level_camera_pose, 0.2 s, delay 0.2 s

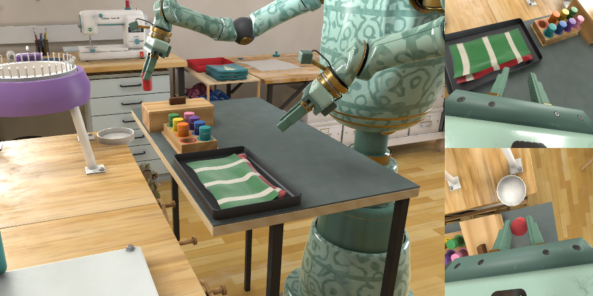R -241 293 1422, -35 93 -13, -36 0 93, 29. L 143 304 970, -69 71 16, 24 1 97, 39. Base. Camera 427, 0 35 94, 100 -1 0
R440573606465593487464500593029 L536576492431571516524501597039 B500500500

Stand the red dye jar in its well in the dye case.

R446570592465593486464500593025
